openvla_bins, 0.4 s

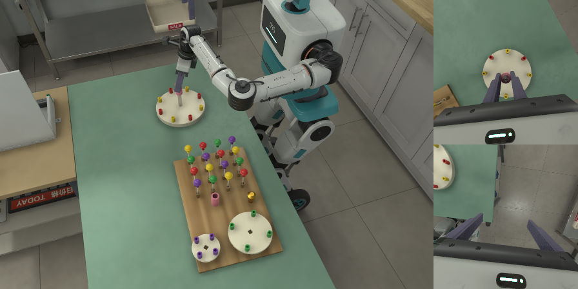R -129 -614 1642, 0 62 79, -29 -75 59, 128. L -156 -235 1470, -26 58 77, 8 -79 61, 26. Base. Camera 1148, 0 -62 -79

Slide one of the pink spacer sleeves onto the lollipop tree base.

128 128 128 128 128 128 255 128 152 158 128 128 128 40 128 128 128
